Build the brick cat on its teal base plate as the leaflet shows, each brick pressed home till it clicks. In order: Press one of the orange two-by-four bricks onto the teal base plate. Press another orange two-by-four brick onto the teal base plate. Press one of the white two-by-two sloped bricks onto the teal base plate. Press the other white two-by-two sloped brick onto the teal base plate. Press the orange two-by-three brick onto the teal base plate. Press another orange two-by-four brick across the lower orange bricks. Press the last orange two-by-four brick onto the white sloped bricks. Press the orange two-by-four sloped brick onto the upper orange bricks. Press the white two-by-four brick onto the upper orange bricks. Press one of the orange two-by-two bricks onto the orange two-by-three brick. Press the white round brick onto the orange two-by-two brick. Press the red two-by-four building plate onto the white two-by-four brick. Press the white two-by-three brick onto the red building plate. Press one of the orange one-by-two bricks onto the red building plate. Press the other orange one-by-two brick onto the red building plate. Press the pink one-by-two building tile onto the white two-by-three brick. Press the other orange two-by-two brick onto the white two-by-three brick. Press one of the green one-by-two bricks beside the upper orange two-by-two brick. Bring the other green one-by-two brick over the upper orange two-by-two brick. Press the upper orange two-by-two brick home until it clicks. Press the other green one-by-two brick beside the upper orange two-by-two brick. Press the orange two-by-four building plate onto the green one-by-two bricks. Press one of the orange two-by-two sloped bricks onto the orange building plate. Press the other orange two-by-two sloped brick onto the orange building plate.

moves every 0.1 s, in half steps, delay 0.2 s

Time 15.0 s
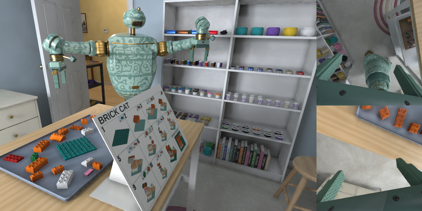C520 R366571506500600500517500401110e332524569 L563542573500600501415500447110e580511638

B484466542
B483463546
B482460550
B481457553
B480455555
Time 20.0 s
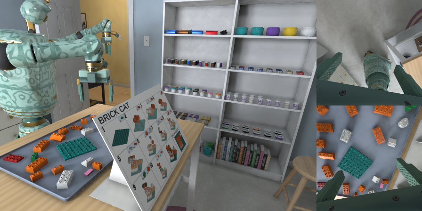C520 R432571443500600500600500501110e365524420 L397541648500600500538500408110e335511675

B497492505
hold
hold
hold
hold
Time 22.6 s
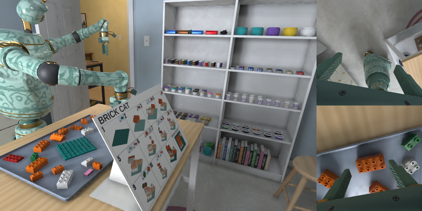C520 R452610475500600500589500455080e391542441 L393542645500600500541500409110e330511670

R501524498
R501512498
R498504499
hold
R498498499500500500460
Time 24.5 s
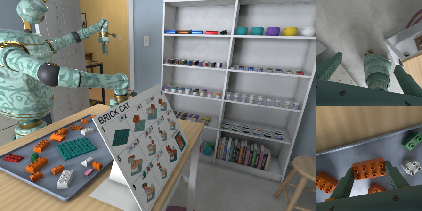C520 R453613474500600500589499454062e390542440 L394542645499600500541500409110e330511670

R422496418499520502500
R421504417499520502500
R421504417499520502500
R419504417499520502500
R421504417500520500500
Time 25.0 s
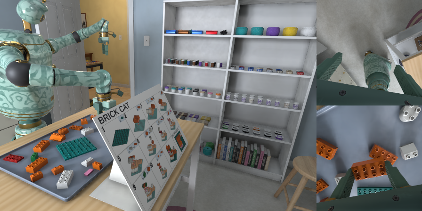C520 R436606458501600500581499441062e373538420 L393542645499600500541500409110e330511670

R424506421500520500500
R430510427501520503500
R446516445501514503500
R463520464500508500500
R481514482
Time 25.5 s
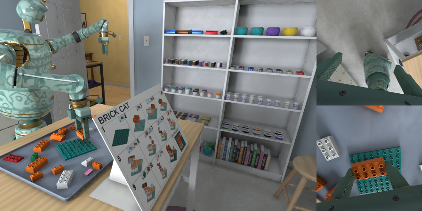C520 R414608435501600500567500426062e351533407 L393541645500600500541500409110e330511670

R494504493500502500500
hold
hold
R497508503
R496514505
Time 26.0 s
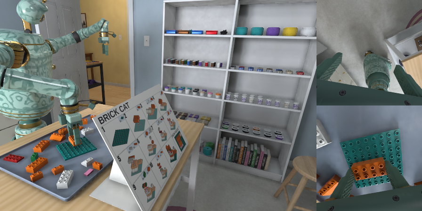C520 R409611430500600500564500423062e346532405 L393542645499600500541500409110e330511670

R497514503
R496508499
R496506499
R496506499
R498512499
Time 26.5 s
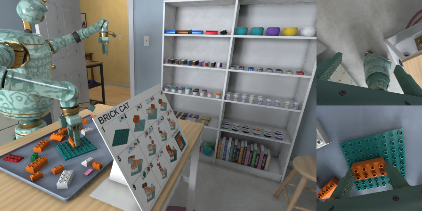C520 R408613431500600500564500423062e346532406 L393542645500600500541500409110e330511670

R500522500
R500528500499500502500
R500530500
hold
hold
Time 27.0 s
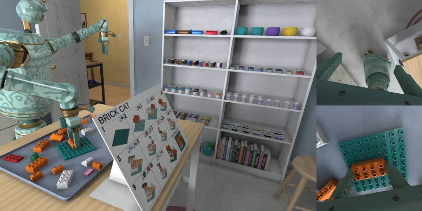C520 R408615431501600500564500423063e347533406 L393541645500600500541500409110e330511670

R498514499
R498504499
R500500500
hold
R497500501
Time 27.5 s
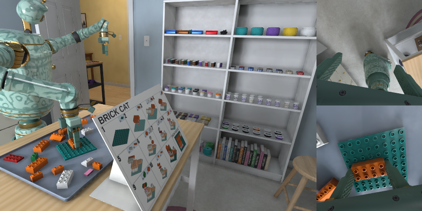C520 R408615431501600500564499423062e347533406 L393542645499600500541500409110e330511670

hold
hold
R498500499501500503510
R498500499501500503507
R500500500
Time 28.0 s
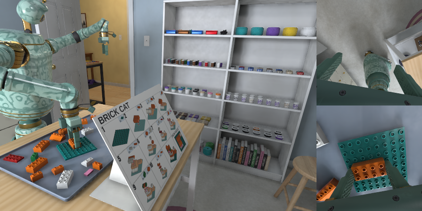C520 R408615431501600500564499423062e347533406 L393541645500600500541500409110e330511670

R505484504500502500500
R512458507500506500500
R534452522500516500500
R563462542500526500500
R586482555500532500500
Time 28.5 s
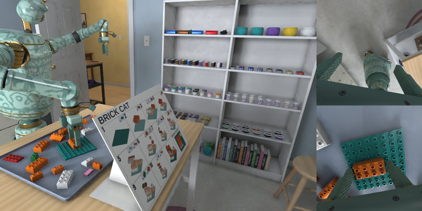C520 R409613431499600500563501423069e347532406 L393541645499600500541500409110e330511670

R594498560498534499510e593522547
R593506560498534499500e594520556
R593506560499534497500e589520563
R580512553501530498500e574520559
R563518542501526498500
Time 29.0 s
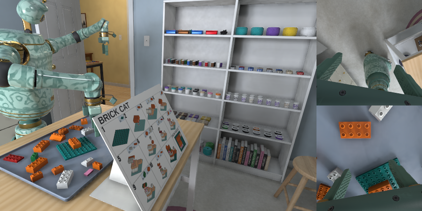C520 R430607444499600500539500408079e367537415 L393541645500600500541500409110e330511670

R538516523499516497500
R515508510499508497500
hold
hold
R501502498
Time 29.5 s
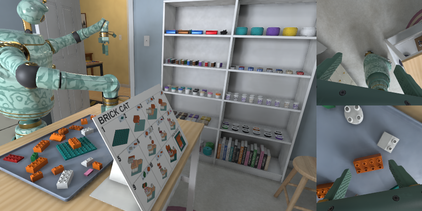C520 R445610453500600500520500402079e380541426 L393542645500600500541500409110e330511670

R500514500
R498526499
R498528499
R500522500
hold
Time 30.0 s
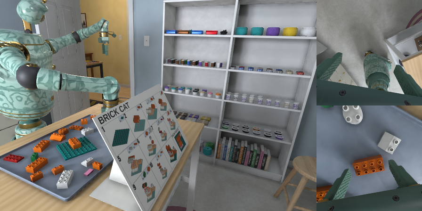C520 R445613453500600500520500402079e380543427 L393542645500600500541500409110e330511670

hold
hold
R498500499500500500460
R498500499500500500460
R498500499500500500460
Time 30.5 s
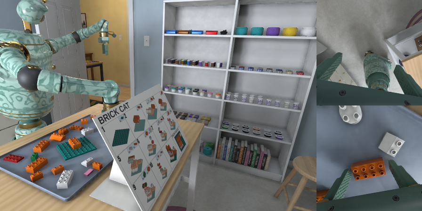C520 R445616453500600500520500402079e380544427 L393541645500600500541500409110e330511670

R500500500500500500490
R500500500500500500490
R500500500500500500490
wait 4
R482486491500494500500
R465472480500488500500
R450472470500478500500
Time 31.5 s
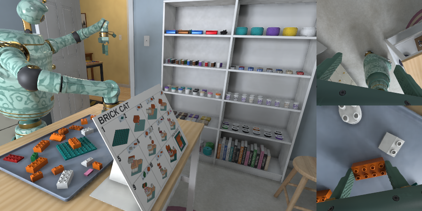C520 R445616453500600500521500402062e380544427 L393542645499600500541500409110e330511670

R438480465500468500500
R434488461500464500500
R432490460502464501500
R432492460501462503500
R435496462499464502500
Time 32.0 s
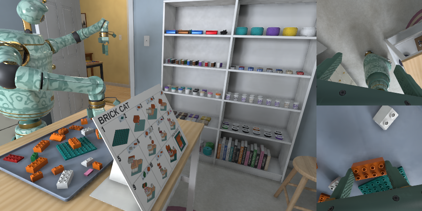C520 R430611445501600499544499410062e368539416 L393542645499600500541500409110e330511670

R446506468499474502500
R459514478500484500500
R479510488
hold
R498500499
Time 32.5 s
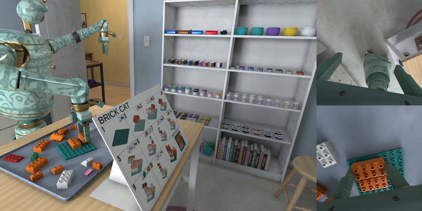C520 R416612437501600500564499423062e355535409 L393541645499600500541500409110e330511670

hold
R498500499
R493502495499500502500
R488506491
R492506493
R497504497
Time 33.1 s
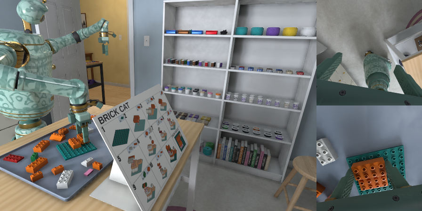C520 R415612436500600500564500423062e353535408 L393542645500600500541500409110e330511670

hold
R500502500
R499504502
R497506501
R498512499
